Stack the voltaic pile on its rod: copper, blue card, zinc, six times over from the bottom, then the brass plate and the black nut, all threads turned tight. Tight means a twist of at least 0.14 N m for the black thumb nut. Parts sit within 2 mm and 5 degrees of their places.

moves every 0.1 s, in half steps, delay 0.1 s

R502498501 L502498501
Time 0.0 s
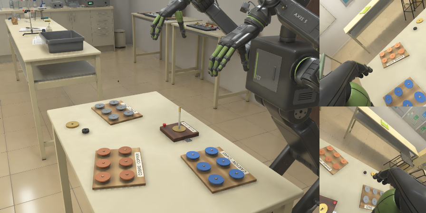C523 R510554550500600501405501470096t515488623i521606624m504606625r487607622l472604602e551526629 L552565474500600500596500530096t515512623i521394624m504394625r487393622l472396602e622551432

B502497501
B507490505
B515480509
B522470513
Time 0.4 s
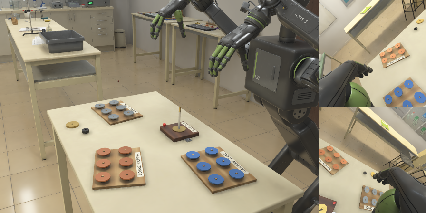C523 R509554549500600501405500469096t515488623i521606624m504606625r487607622l472604602e549526630 L551565475500600500595500531096t515512623i521394624m504394625r487393622l472396602e621551434

B528461517
B533455520
B536452522
B539449523
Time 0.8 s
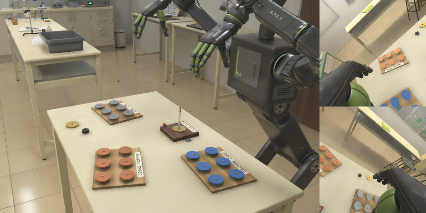C523 R491554557500600501407501464096t515488623i521606624m504606625r487607622l472604602e530527638 L537565485501600499593500536096t515512623i521394624m504394625r487393622l472396602e611550445

R503498497 B538450523
L502498500 B536452522
B533456520
B528461517
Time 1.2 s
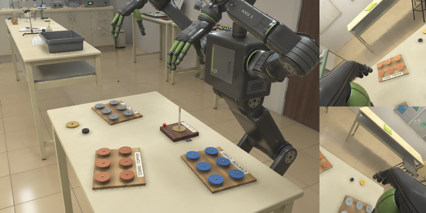C523 R469554563500600501409501458096t515488623i521606624m504606625r487607622l472604602e502526646 L519566493501600500591499542096t515512623i521394624m504394625r487393622l472396602e597551460

B522469513
B516478510
B509488506
hold
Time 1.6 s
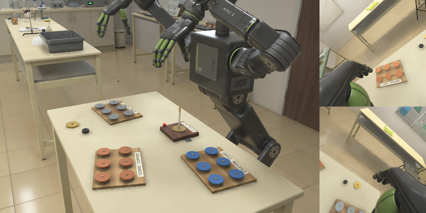C523 R456554566501600501411501454096t515488623i521606624m504606625r487607622l472604602e484526651 L509565499501600499589499545096t515512623i521394624m504394625r487393622l472396602e587551468

hold
hold
hold
hold
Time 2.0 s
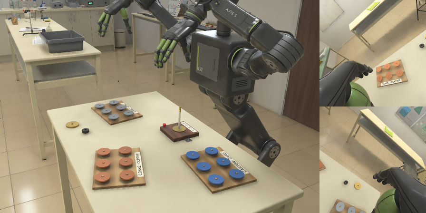C523 R458554565500600501411500454096t515488623i521606624m504606625r487607622l472604602e483526651 L511565498500600500589500546096t515512623i521394624m504394625r487393622l472396602e587550469

R495500505 L495498505
Lr500501500
Li501500500m501500500r500518501l500505503
Li502500500r500547490l503533506
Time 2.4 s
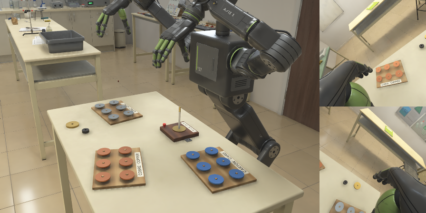C523 R456554566500600501411501454096t515488623i521606624m504606625r487607622l472604602e483526651 L510565499501600500589499546096t515512623i521394624m504394625r487394622l472396602e586550469

Li502500500m502500500r502562461l507560489
Lr503543450l507557460
Lr502517458l502529455
Lr501502481l501504470
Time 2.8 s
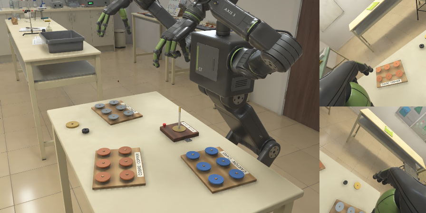C523 R457554565500600501411501454096t515488623i521606624m504606625r487607622l472604602e483526651 L510565498501600500589500546096t515512623i523394624m506394625r490459578l478462579e586550469

Ll501499491
Lr500500498l501499496
Rr500499500 Ll500500498
Ri501500500m501500500r500482501l500495503 Lr500500499
Ri502500500r501452490l503467506
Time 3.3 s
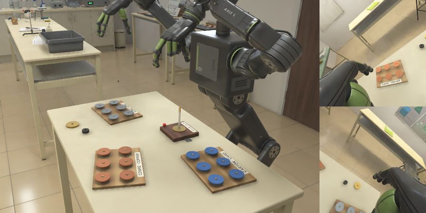C523 R457554565500600501411501454096t515488623i521606624m504606625r487606622l472604602e483526651 L510565498501600500589500546096t515512623i523394624m506394625r490460567l479461560e586550469

Ri502500500m502500500r502438461l507440489
Rr502457449l507443460
Rr501483462l502471455
Rr501498481l500496471
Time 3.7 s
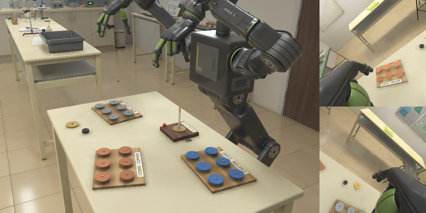C523 R457554565500600501411501454096t515488623i523605624m506606625r489542586l478544591e483526651 L510565498501600500589500546096t515512623i523394624m506394625r490460566l478461560e586550469

Rl500502489
Rr500500496
R502500501l501500498
R505502495497500497500
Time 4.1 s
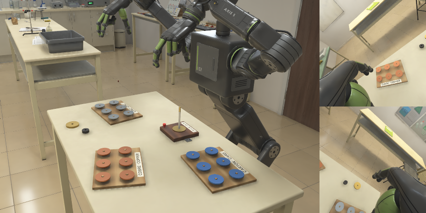C523 R457554565500600501411501454096t515488623i523606624m506606625r490540567l478539561e483526651 L510565498501600500589500546096t515512623i523394624m506394625r490460566l478461560e586550469

R507504488492502494500
R512506481489502490500
R516510473486502487500
R518514467484504483500
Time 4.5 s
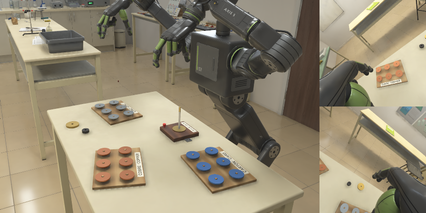C523 R458555562505600496411503455096t515488623i523606624m506606625r490540567l479539560e482527650 L510565498501600500589500546096t515512623i523394624m506394625r490460566l478461560e586550469

R523514459482506478500
R527514452479508472500e480524476
R532516447476510469500e475530475
R536516444474512463500e475530475
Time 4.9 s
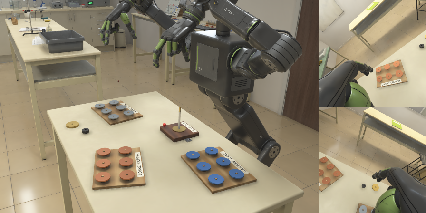C523 R464559552521596482410512458096t515488623i523606624m506606625r490540567l479539560e478531646 L510565498501600500589500546096t515512623i523394624m506394625r490460566l478461560e586551469

R541514440472514455500e475534473
R544512438471516451500e474538471
R546508437472518445500e474544469
R548502437474520436500e474550469
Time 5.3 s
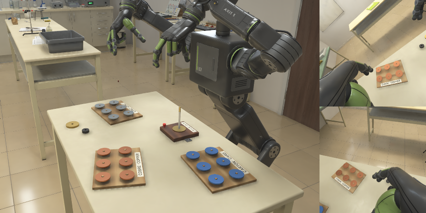C523 R473562538547580461413533463096t515488623i523606624m506606625r490540567l479539560e473538640 L510565498501600500589500546096t515512623i523394624m506394625r490460566l478461560e586550469

R546498437474522430500e475554467
R543490440477524423500e475560467
R537484443481526416500e477566466
R530480447484526409500e481568464
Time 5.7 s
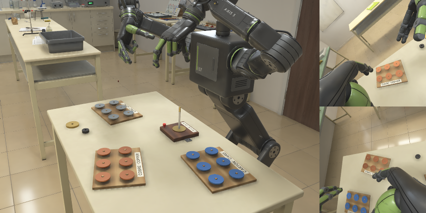C523 R485560522570539440435568468096t515488623i523606624m506606625r490540567l479539560e468549633 L510565498501600500589500546096t515512623i523394624m506394625r490460566l478461560e586550469

R520478450488528400500e483578465
R507476455492526393500e486584470
R493476463497524387500e491584471
R478480468502522382500e497592470
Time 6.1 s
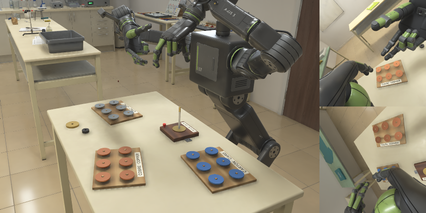C523 R489553510563481424491595469096t515488623i523606624m506606625r490540567l479539560e464565626 L510565498501600500589500546096t515512623i523394624m506394625r490460566l478461560e586550469

R462486472504518375500e502594468
R447496478507514370500e509596477
R432508484508510366500e515598478
R419526491507506362500e522604480
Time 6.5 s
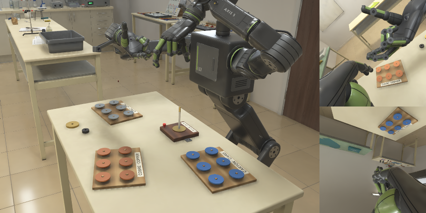C523 R479548502514447416568566469096t515488623i523606624m506606625r490540567l479539560e464585620 L510565498501600500589500546096t515512623i523394624m506394625r490460566l478461560e586550469

R413542497507500360500e531604482
R406558503503496355500e537600485
R409566506497492346500
R433548504489486354500
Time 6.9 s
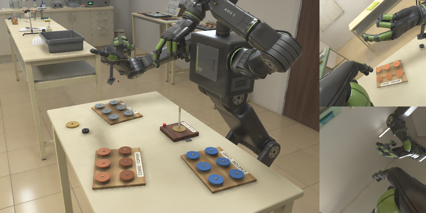C523 R457557500463469413592472471096t515488623i523606624m506606625r490540567l479539560e470607617 L510565498501600500589500546096t515512623i523394624m506394625r490460566l478461560e586550469

R472512495485484382500
R506482484487484413500e518512473
R525472477493484430500
R524480471503484437500
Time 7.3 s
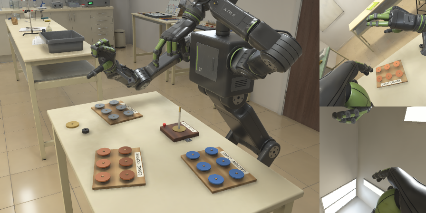C523 R449564498460502408535408483096t515488623i523606624m506606625r490540567l479539560e477617612 L510565498501600500589500546096t515512623i523394624m506394625r490460566l478461560e586550469

R515496468512486439500e498474476
R508512467520486439500e496470476
R508526465528486439500e495466479
R513534468533486440500e493462479
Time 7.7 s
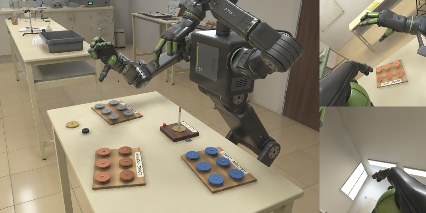C523 R453564491477525406491403476096t515488623i523606624m506606625r490540567l479539560e477612607 L510565498501600500589500546096t515512623i523394624m506394625r490460566l478461560e586550469

R522536474536486444500e495462479
R533536482536484448500e495462481
R545534489536480452500e495462481
R556532494536478456500e496462484
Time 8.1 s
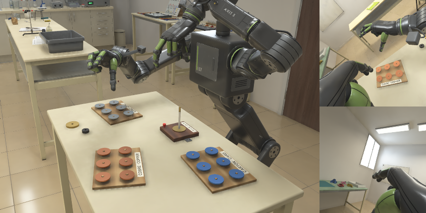C523 R458574484505554416458425449096t515488623i523606624m506606625r490540567l479539560e476604603 L510565498501600500589500546096t515512623i523394624m506394625r490460566l478461560e586550469

R562528501537476460500
R568524508537474468500
R569530512538472480500e500458482
R563544511543470498500e500446484
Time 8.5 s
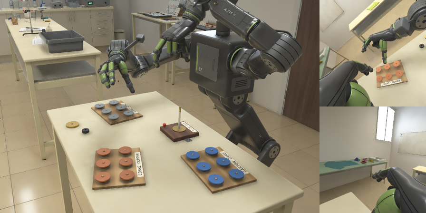C523 R473582485537569438452458423096t515488623i523606624m506606625r490540567l479539560e475597599 L510565498501600500589500546096t515512623i523394624m506394625r490460566l478461560e586550469

R540554511540472519500e503444479
R513554509533476533500e507452480
R492552508526482537500e508462482
R482544509521484536500e509466485
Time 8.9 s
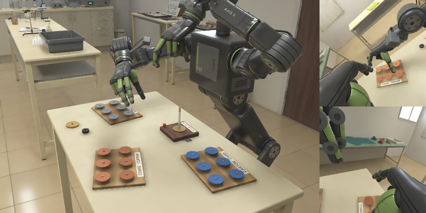C523 R482595487538587469472479406096t515488623i523606624m506606625r490540567l479539560e476586596 L510565498501600500589500546096t515512623i523394624m506394625r490460566l478461560e586550469

R478536512518486533500e507466486
R477528514518488531500e509472487
R477522514515490525500e508478490 Le504500499
R477516514514492521500e508480492
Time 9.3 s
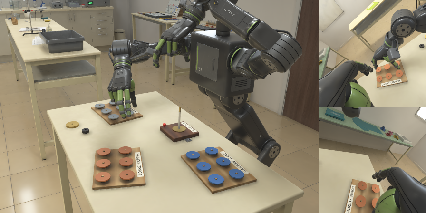C523 R476604490517598487487489402096t515488623i523606624m506606625r490540567l479539560e477579594 L510565498501600500589500546096t515512623i523394624m506394625r490460566l478461560e586550469

R479510514511494518500e506482492
R483508513508494515500e504486493
R488504509505496511500e503490497
R492502508504498507500
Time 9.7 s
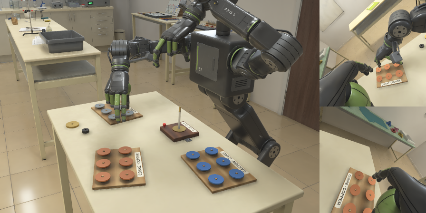C523 R470608492503600495493496400096t515488623i523606624m506606625r490540567l479539560e478575593 L510565498501600500589500546096t515512623i523394624m506394625r490460566l478461560e587550469

R497498505503498503500
hold
hold
hold
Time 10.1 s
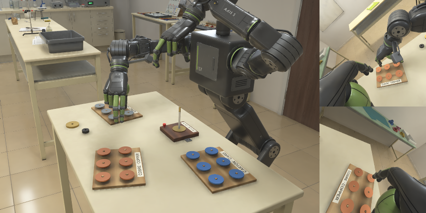C523 R469608493500600498495498400096t515488623i523606624m506606625r490540567l479539560e478574592 L510565498501600500589500546096t515512623i523394624m506394625r490460566l478461560e587550469

R501498504
hold
R503496505
R504496507
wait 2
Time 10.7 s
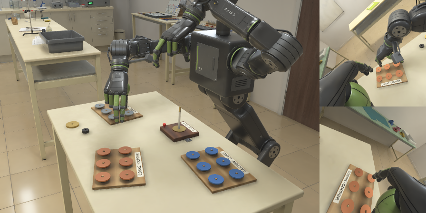C523 R469608493500600498495498400096t515488623i523606624m506606625r490540567l479539560e478574593 L510565498501600500589500546096t515512623i523394624m506394625r490460566l478461560e587550469

hold
R500516502t500509501i500487501m500491500e501502498 L510516491500508500500t500491501i500512501m500509500
R500538502t500512501i500485501m500488500e499506502 L519536477500516500500t500488501i500515501m500512500
R500560502t500513501i501487500m500488500e496510507 L529556460500524502500t500487501i501513500m500512500
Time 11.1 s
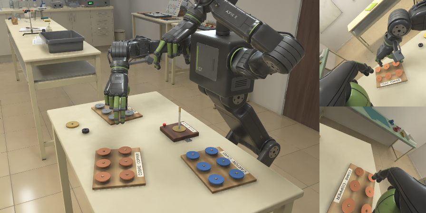C523 R469611493500600498495498400091t515493624i523597626m506601625r490540567l479539560e478574593 L511568497501600500591499542092t515507624i523402626m506399625r490460566l478461560e588551469

R500578502t500512500i501489500m500488500e496526507 L537570450499530502500t500488500i501511500m500512500
R501586504t500512500i500495500m500488500 L538578445499534502500t500488500i500505500m500512500
R501586506t500505500i500495500m500494500 L538580445500534500500t500495500i500505500m500506500
R501564504t500505500i500497500m500495500 L538578447500534500500t500495500i500504500m500505500
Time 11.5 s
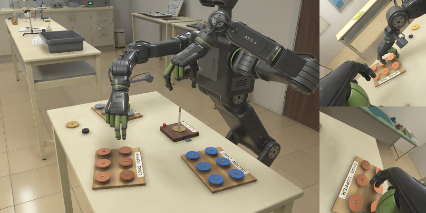C523 R469628493500600498495498400062t515508624i524585625m506586625r490540567l479539560e477580594 L519584485499600500598501520062t515492624i524415625m506415625r490460566l478461560e605566466

R501546504t500504500i500497500m500498500r500501499l500500499 L538578447499536502500t500496500i500503500m500502500r500500499
R501520504t501514499i499493500m500493499r500500497l500500498 L538576447499534502500t501486499i499507500m500507499r500500497l501500498
Rt500504500i500497500m500497500r500500499l500500499 L538578445500534500500t500496500i500503500m500503500r500500499l501500499
Rt500498500i500501500m501500500r500500501l500500501 L538578445500534500500t500502500i500499500m501500500r500500501
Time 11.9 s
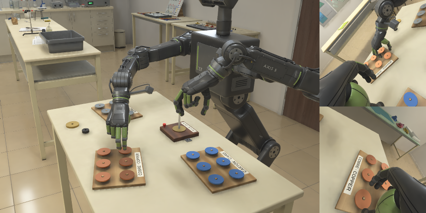C523 R469637493500600498495498400048t516517624i523579625m506580625r490540565l478539559e477586594 L527602473499600500600501494048t516483624i523421625m506420625r490460565l479461559e621576470

Rm500502500 L538580445499536502500m500498500l500500501
L538578445499536502500
Rt500498500l501500500 L536578446498534500500t500502500m500499500
L538578445498534500500
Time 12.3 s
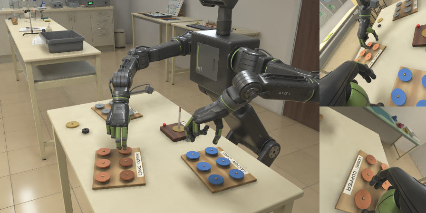C523 R469637493500600498495498400054t515513624i524582625m506582625r490540566l478539560e477586594 L536620461498600501595502468054t515487624i524418625m506419625r490460566l479461560e628579473

L535574450499534502500
L529560460499528502500
L520540472498520500500
L509518487
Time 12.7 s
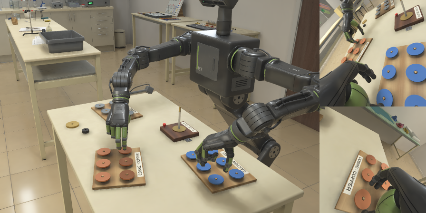C523 R469637493500600498495498400055t515512624i524582625m506582625r490540566l479539560e477586594 L543635450497600502586503448055t515488624i524418625m506418625r490460566l479461560e627579472

L504504499498504500500
hold
hold
hold
hold
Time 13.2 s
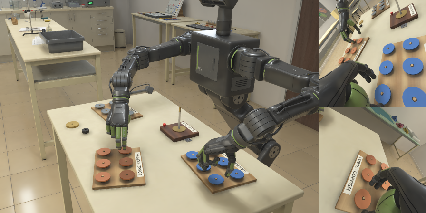C523 R469637493500600498495498400055t515512624i524582625m506582625r490540566l479539560e477586594 L544637449497600501584503446055t515488624i524418625m506418625r490460566l479461560e625579472

L501494504
L501494506
hold
L501496504
hold
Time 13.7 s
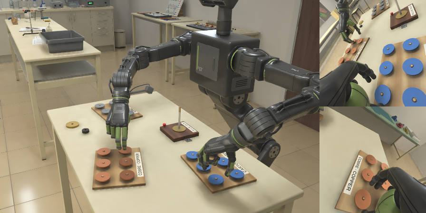C523 R469637493500600498495498400055t515512624i524582625m506582625r490540566l479539560e477586594 L544637449497600501584503446055t515488624i524418625m506418625r490460566l479461560e626579472

hold
R504512501
R506528500e507510494
R507532502
R505526503t500505500i500495500m500495500
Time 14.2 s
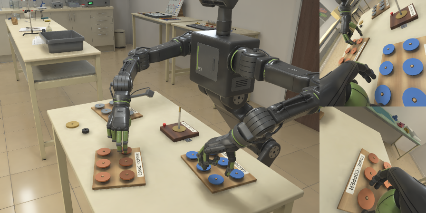C523 R470641493500600498495498400055t515512624i524582625m506582625r490540566l479539560e477587594 L544637449497600501584503446055t515488624i524418625m506418625r490460566l479461560e626580472

R503516503
R501506504t500505500i500495500
Rt500504500i500496500m500496500
Ri500498500m500499500r500500499l500500499
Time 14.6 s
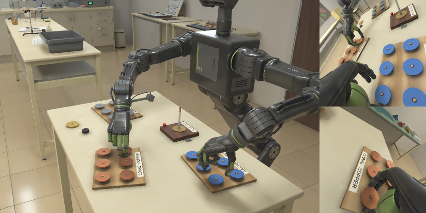C523 R470645493500600498495498400045t515517624i524576625m506577625r490540566l479539560e478590594 L544637449497600501584503446055t515488624i524418625m506418625r490460566l479461560e626580472

Rt500504500i500498500m500498500r500500497l500500497
Rt500505500i500497500m500498500
R500492502r500500497l500500497
R500486502t500505499i500496499m500497499r500500497
R503472503i499496499l500501498
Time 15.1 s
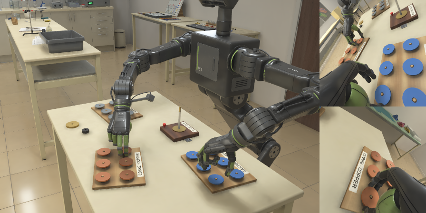C523 R470644493500600498495498400041t515519625i524575626m506575625r490540563l479539557e478589594 L544637449497600501584503446055t515488624i524418625m506418625r490460566l479461560e626580472

R508460508m500498500r500501498
R524452521500504502500m500498500r500501499
R542448535498508500500t501506499i500497500
R560448549498512500500e471452542
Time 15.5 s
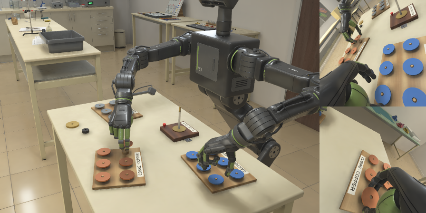C523 R472637495500600498494498400041t515518624i523574625m506574625r490541561l478540555e475585596 L544637449497600501584503446055t515488624i524418625m506418625r490460566l479461560e626580472

R570450559500514500500r500501499e477448539
R576450564502514500500e482448535 Le496504499
R577452563501516498500e490454527
R579452563500516498500t500504500e495458522
